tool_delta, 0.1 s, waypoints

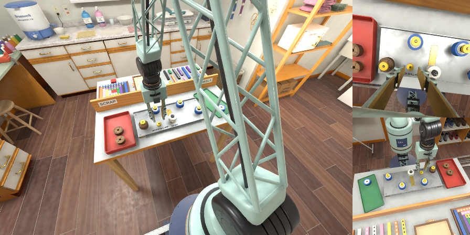R -110 631 543, 2 100 0, 94 -2 33, 47. Camera 707, 0 76 65, 100 0 0

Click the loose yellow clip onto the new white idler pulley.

R499496519502500500500
